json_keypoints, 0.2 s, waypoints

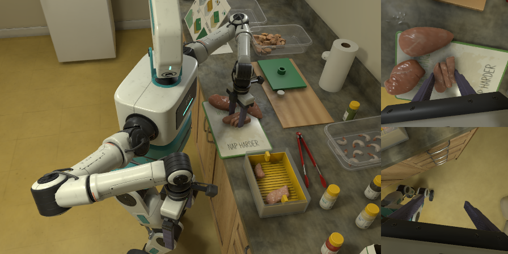R 269 -395 159, 0 0 -100, 0 -100 0, 128. L 293 226 23, 0 0 -100, 76 -65 0, 59. Base. Camera 451 -846 1048, -23 66 -71, 94 34 2
{"right": {"points": [268.9, -394.9, 279.3, 268.9, -320.9, 159.3, 268.9, -468.9, 159.2]}, "left": {"points": [293.3, 225.5, 143.4, 323.2, 200.0, 23.4, 263.0, 251.2, 23.5]}, "base": [0.0, 0.0, 0.000]}

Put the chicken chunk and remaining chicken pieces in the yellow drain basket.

{"right": {"points": [268.4, -394.9, 278.5, 268.4, -320.9, 158.5, 268.5, -468.9, 158.5]}, "left": {"points": [293.5, 225.3, 183.4, 322.1, 201.0, 63.3, 264.2, 250.2, 63.6]}, "base": [0.3, 0.1, 0.000]}
